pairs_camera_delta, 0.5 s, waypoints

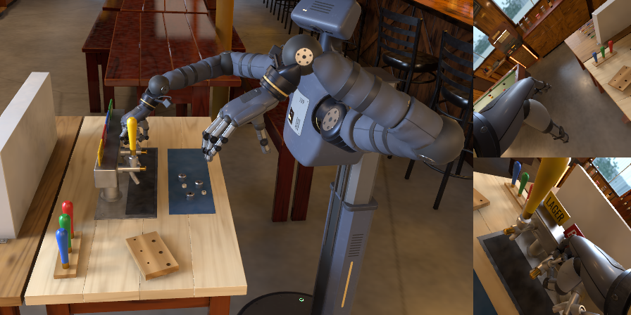R -357 -48 1741, -6 88 47, -82 22 -53, 14, tips 17 27 106, 17 67 108, 6 43 72, -10 41 64, -21 39 57. L 1 -16 975, -6 88 47, 98 -4 21, 96, tips 15 12 123, 21 -106 124, 4 -106 125, -13 -107 122, -28 -104 102. Base. Camera 969, 6 -88 -47

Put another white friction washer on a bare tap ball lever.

R: position x=+4 y=-28 z=-15 rotation rx=+0.0 ry=-0.2 rz=-0.2 grip=+1 thumb thumb_x=+0 thumb_y=+0 thumb_z=+1 index index_x=+0 index_y=+0 index_z=+0 middle middle_x=+0 middle_y=+0 middle_z=+1 ring ring_x=+0 ring_y=-1 ring_z=+2 little little_x=+0 little_y=+0 little_z=+2 | L: position x=+0 y=+0 z=+0 | base forward=+0 left=+0 turn_left=+0.0
